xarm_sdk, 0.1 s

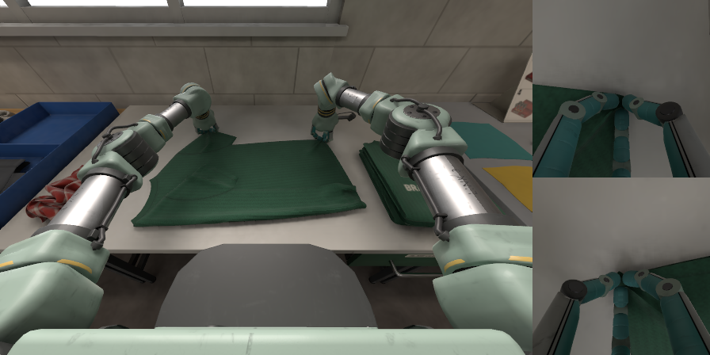R 728 -242 837, 27 -21 -94, -74 58 -34, 7, tips 0 -10 147, 11 5 146, -11 6 147. L 791 262 838, 54 16 -83, 79 24 56, 8, tips 0 10 147, 11 -6 146, -12 -6 146. Base. Head 0 49. Camera 105 0 1296, 66 0 -75, 0 -100 0
right.set_servo_cartesian([728.1, -242.1, 837.3, -160.1, -0.2, -128.1])
right.set_gripper_position(39)
right.move_thumb(0.0, -9.9, 146.9)
right.move_index(10.7, 4.6, 146.3)
right.move_middle(-11.0, 5.6, 146.5)
left.set_servo_cartesian([791.4, 262.0, 838.1, 145.9, 0.0, 106.5])
left.set_gripper_position(46)
left.move_thumb(0.0, 10.1, 146.8)
left.move_index(11.1, -5.7, 146.4)
left.move_middle(-11.5, -5.8, 146.3)
base.move(0.0, 0.0, 0.0)
head.move(0.0, 48.7)

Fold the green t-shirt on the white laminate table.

right.set_servo_cartesian([726.7, -241.0, 835.0, -160.1, -0.3, -128.1])
right.set_gripper_position(0)
right.move_thumb(0.0, -3.9, 146.9)
right.move_index(5.7, 3.6, 146.3)
right.move_middle(-6.9, 4.1, 146.5)
left.set_servo_cartesian([789.7, 261.3, 836.3, 146.0, 0.0, 106.5])
left.set_gripper_position(0)
left.move_thumb(0.0, 5.1, 146.8)
left.move_index(7.1, -3.7, 146.4)
left.move_middle(-7.5, -4.8, 146.3)
base.move(0.2, 0.0, 0.0)
